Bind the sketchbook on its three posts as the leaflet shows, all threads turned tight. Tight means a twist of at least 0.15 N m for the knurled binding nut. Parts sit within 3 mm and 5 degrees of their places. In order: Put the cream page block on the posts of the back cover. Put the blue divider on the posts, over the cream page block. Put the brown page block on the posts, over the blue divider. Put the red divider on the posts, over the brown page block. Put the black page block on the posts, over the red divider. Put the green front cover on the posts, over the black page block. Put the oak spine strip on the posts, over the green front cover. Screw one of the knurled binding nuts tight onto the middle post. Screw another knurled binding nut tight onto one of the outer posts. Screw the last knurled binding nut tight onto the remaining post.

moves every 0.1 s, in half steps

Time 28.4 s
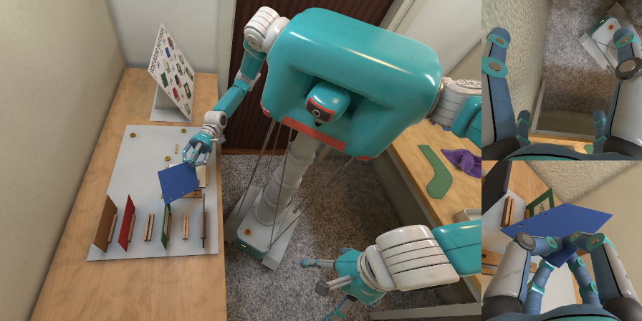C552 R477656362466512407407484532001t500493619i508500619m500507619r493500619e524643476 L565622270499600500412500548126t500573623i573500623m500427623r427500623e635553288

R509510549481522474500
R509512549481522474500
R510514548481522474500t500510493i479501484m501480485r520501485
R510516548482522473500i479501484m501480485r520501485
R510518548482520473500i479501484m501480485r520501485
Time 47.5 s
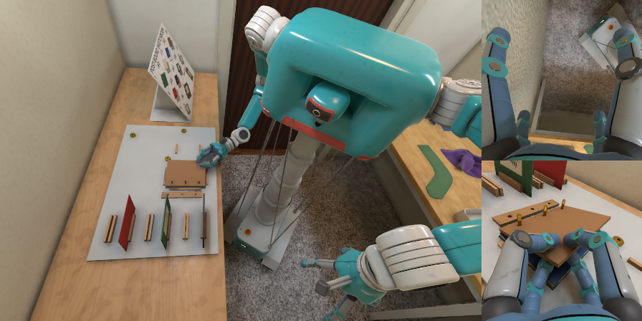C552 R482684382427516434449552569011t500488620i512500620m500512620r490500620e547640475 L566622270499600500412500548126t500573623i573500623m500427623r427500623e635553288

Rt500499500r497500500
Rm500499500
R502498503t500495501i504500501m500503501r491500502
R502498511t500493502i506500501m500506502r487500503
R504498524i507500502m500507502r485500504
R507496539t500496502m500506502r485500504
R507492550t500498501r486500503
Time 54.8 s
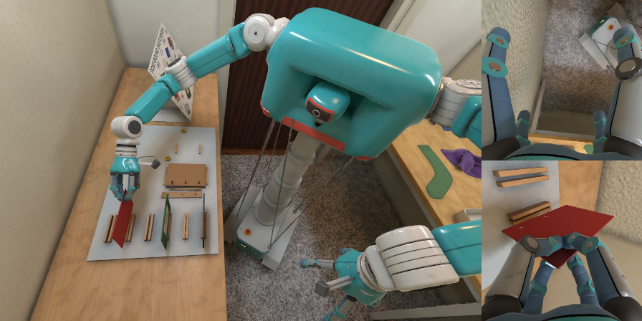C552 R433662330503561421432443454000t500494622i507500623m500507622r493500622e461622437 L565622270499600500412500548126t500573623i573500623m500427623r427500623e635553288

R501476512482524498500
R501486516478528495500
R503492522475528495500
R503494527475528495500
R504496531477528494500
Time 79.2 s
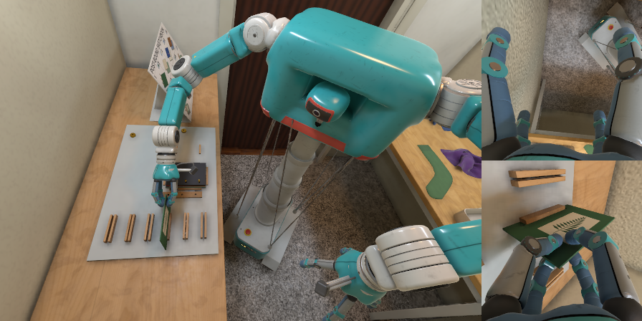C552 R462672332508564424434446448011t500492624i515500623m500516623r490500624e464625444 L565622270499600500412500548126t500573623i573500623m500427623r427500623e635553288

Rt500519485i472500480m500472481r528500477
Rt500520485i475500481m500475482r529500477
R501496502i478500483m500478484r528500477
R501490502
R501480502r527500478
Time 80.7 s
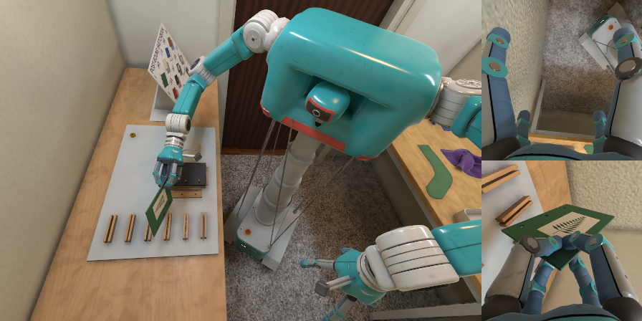C552 R461659341493536407417446486002t500493622i508500620m500509620r492500622e477633460 L565622270499600500412500548126t500573623i573500623m500427623r427500623e635553288

R501498538476522482500i478499484m499478485r527499478
R502498539478522481500i478499484m499479485r528499478
R504498543478522481500i478499483m499479484r528499477
R507500543480522480500i478498483m498479484r528499477
R513502544481522479500i478498483m498479484r527499477
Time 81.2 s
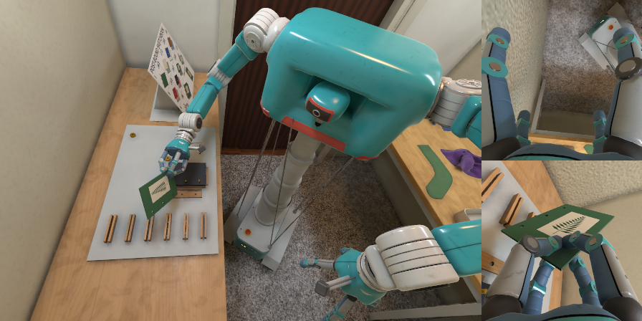C552 R462658352478519404408463513002t500493622i508500620m500509620r492500622e495639470 L565622270499600500412500548126t500573623i573500623m500427623r427500623e635553288

R517502547480522477500t499518487i478498484m498479485r527498478
R519504547480520477500t499518487i478498484m498479485r527498478
R524504547480520477500i478498483m498479484r527498478
R526506547482520476500t499518486i478498483m498479484r528498477
R526508547482520476500t499518486i478498483m498479484r527498477
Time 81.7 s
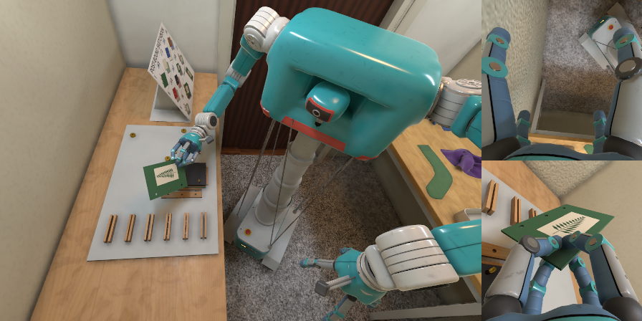C552 R467660364463509408407488536002t500493622i508500620m500509620r492500622e513640478 L565622270499600500412500548126t500573623i573500623m500427623r427500623e635553288

R528508546482520476500t499518487i478498484m498479485r527498478
R528510546483520475500t499518487i478498484m498479485r527498478
R530512545482518473500t499518487i478498483m498479484r527498478
R530514542482518473500t499518487i478498483m498479484r527498478
R528518542483518475500t499518487i478497484m498479485r527498478
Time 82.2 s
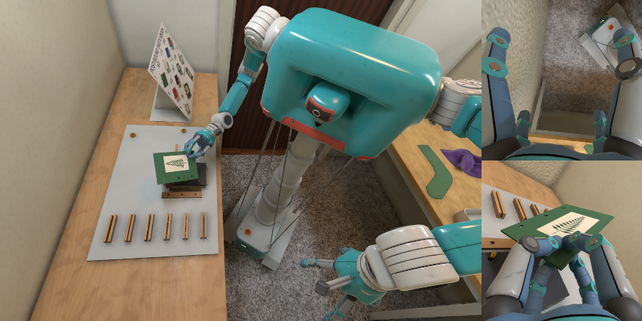C552 R474664377448505415416517552002t500493622i508500620m500509620r492500622e527637485 L565622270499600500412500548126t500573623i573500623m500427623r427500623e635553288

R527520540483518475500t499518487i478497484m497479485r527498478
R525522538482518473500t499518487i478497484m497479485r527498478
R522522536482516473500t499518487i478497484m497479485r527498478
R518524534482516473500t499518487i478497484m497479485r527497478
R515528531482516473500t499518487i478497484m497479485r527497478
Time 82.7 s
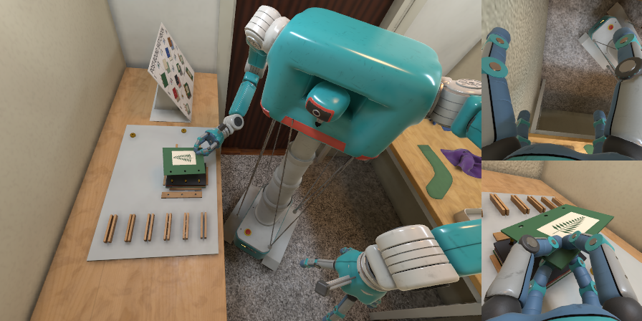C552 R480671387437506423433545559002t500493622i508500620m500509620r492500622e534634488 L565622270499600500412500548126t500573623i573500623m500427623r427500623e635553288

R512530528485516474500t499518487i478497484m497479485r527497478
R507530524487514477500t499518487i478497484m497479485r527497478
R504522517492512484500t499518487i478497484m497479485r527497478
R501514509498508489500t499518487i478497484m497479485r527497478
R501506504t499518487i478497484m497479485r527497478
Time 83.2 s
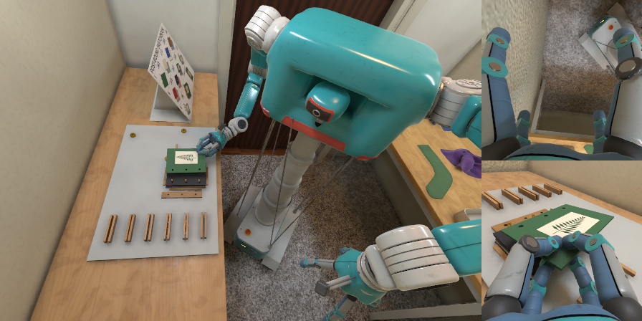C552 R481678391430511429448560561002t500493622i508500620m500509620r492500622e537634488 L565622270499600500412500548126t500573623i573500623m500427623r427500623e635553288

R501500502499500498500t499518487i478497484m497479485r527497478
Rt499518487i478497484m497479485r527497478
R500498500t499518487i478497484m497479485r527497478
R501498497t499518487i478497484m497479485r527497478
R502498492t499518487i478497484m497479485r527497477
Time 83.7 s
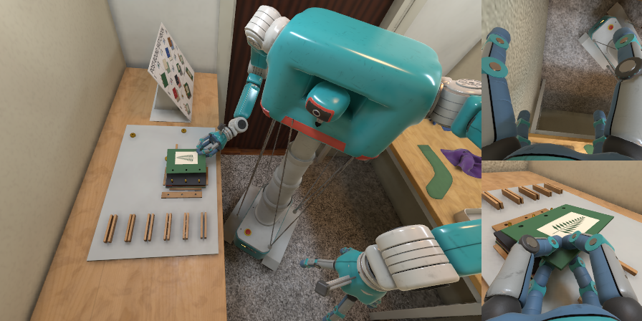C552 R481678391430511429448560560002t500493622i508500620m500509620r492500622e537634488 L565622270499600500412500548126t500573623i573500623m500427623r427500623e635553288

R503500483500502500500t499518487i478497484m497479485r527497477
R506502470502504499500t499518487i479496484m497479485r527497478
R508502461503506501500t499518487i479496484m497479485r527497478
R507504467t499518487i479496484m497479485r527497478
R503506479500502500500t499518487i479496484m497479485r527497477
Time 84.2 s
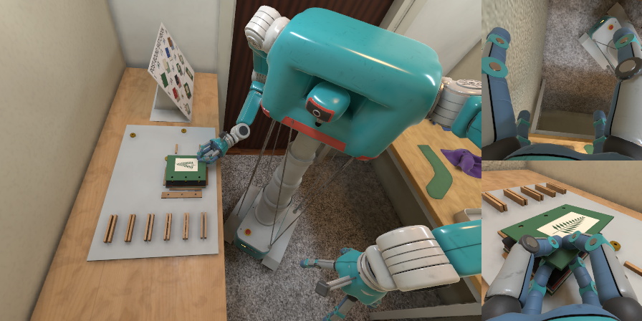C552 R482679383428512432450560563002t500493622i508500620m500509620r492500622e542638480 L566622270499600500412500548126t500573623i573500623m500427623r427500623e635553288

R501506490t499518487i479496484m497479485r527497477
R501506494503500501500t499518487i479496484m497480485r527497477
R502504496510500501500t499518487i479496484m496480485r527496477
R502502496514500500500t499518487i479496484m496480485r528496477
R501500497516500502500t499518487i479496484m496480485r527496477
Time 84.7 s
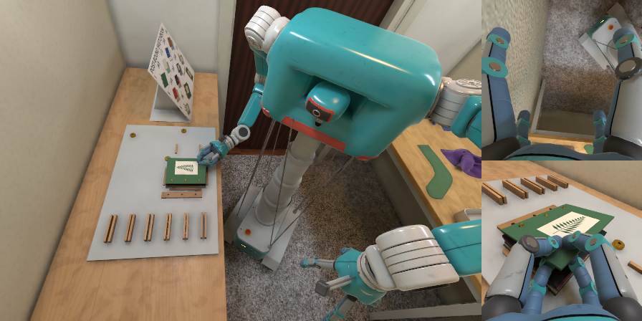C552 R482681381428517433450554567002t500493622i508500620m500509620r492500622e546639477 L565622270499600500412500548126t500573623i573500623m500427623r427500623e635553288

R501500497513500501500t499518487i479496484m496480485r527496477
R502498499507500500500t499518487i479496484m496480485r527496477
Rt499518488i479496485m496480486r527496478
R500498500t499518488i479496485m496480486r527496478
Rt499518487i479496484m496480485r528496477
Rt499518487i479496485m496480486r528496477
Rt499518487i479496485m496480486r528496477
Rt499510494i489498493m498489493r515498490
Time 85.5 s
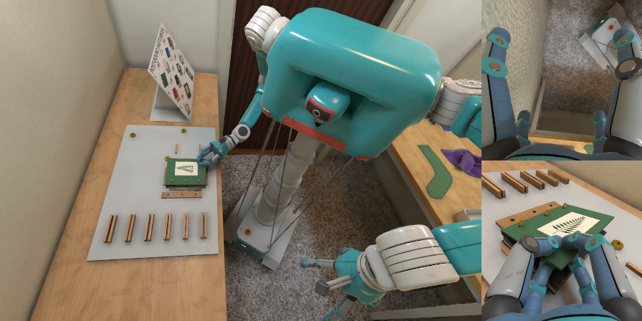C552 R482681381428520434450551570002t500493622i508500620m500509620r492500622e551639474 L565622270499600500412500548126t500573623i573500623m500427623r427500623e635553288

Rt500500501i499500500m500499500r501500500
Rt500498500i501500500m500501500r499500500
Rt500497500i503500500m500503500r498500500
Rr498500499
Ri502500500m500502500
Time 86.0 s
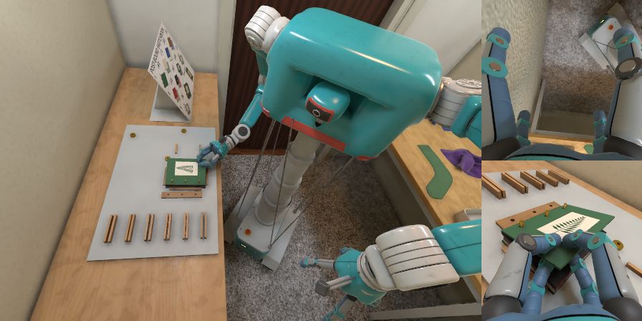C552 R482681381428520434450551570008t500490623i510500620m500511620r490500622e551639475 L565622270499600500412500548126t500573623i573500623m500427623r427500623e635553288

Rt500499499i502500500r498500500
hold
R501498504t500490500i509500501m500508501r488500501
R502498511t500487500i510500502m500508502r485500501
R504496524t500490501r483500501
R507496539t500496501i504500502m500505502r483500502
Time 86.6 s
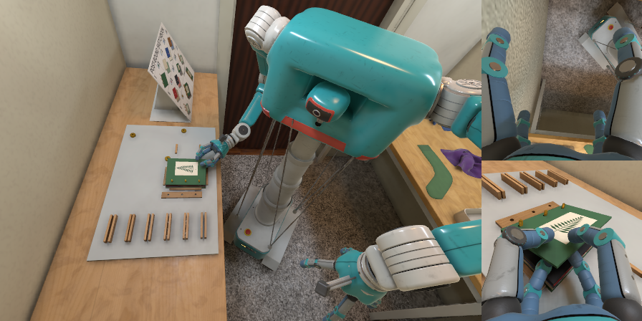C552 R483680383428520434450551570027t500478622i520500622m500518622r485500621e551638477 L566622270499600500412499548126t500573623i573500623m500427623r427500623e635553288

R507492550501500502500t500500501i502500501r484500502
R505482554r487500503
R503468544501498502500
R500456529502496503500r504500501
R494454513503488508500t500490500i510500500m500510500r498500500
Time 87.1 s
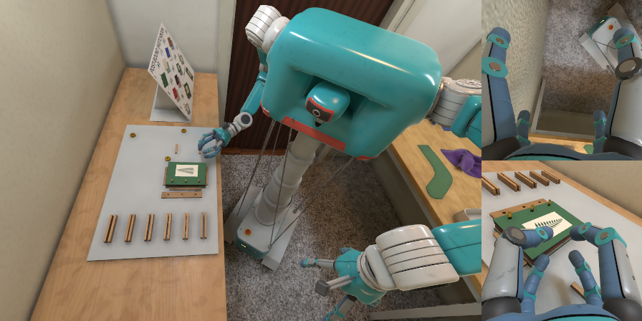C552 R484674394428520433448550570030t500478623i521500623m500521623r469500624e551630487 L566622270499600500412500548126t500573623i573500623m500427623r427500623e635553288

R491464497505478511500m500511500r499500499
R486476486508470516500i509500500
R484488479510464519500m500505500
R483494475514460522500
R483498475514458522500
